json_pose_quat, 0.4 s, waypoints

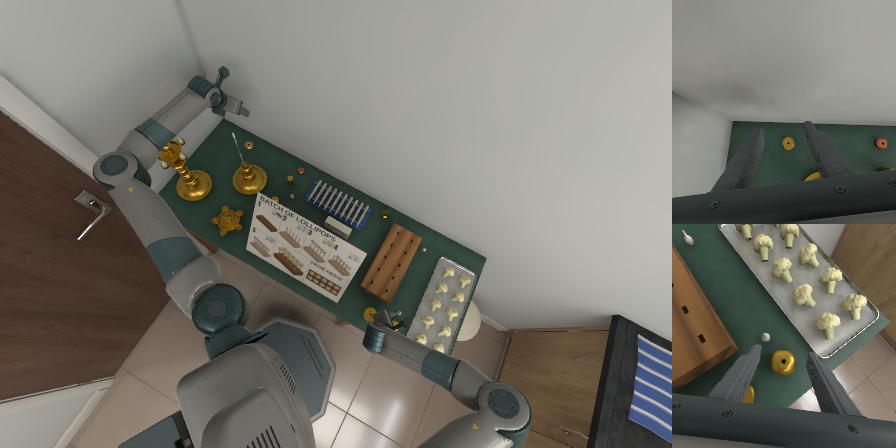R 510 -24 73, 49 -10 -87, -20 -98 0, 68. L 358 945 242, 37 33 -87, 67 -74 0, 60. Base. Camera 214 106 1227, 24 25 -94, 87 -49 9
{"right": {"position": [0.510, -0.024, 0.073], "rotation": [0.026, 0.961, -0.096, 0.257], "gripper": 0.068}, "left": {"position": [0.358, 0.945, 0.242], "rotation": [0.091, -0.902, -0.346, -0.241], "gripper": 0.060}, "base": [0.000, 0.000, 0.000]}

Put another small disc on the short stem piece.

{"left": {"position": [0.361, 0.952, 0.059], "rotation": [0.075, -0.924, -0.279, -0.250]}}
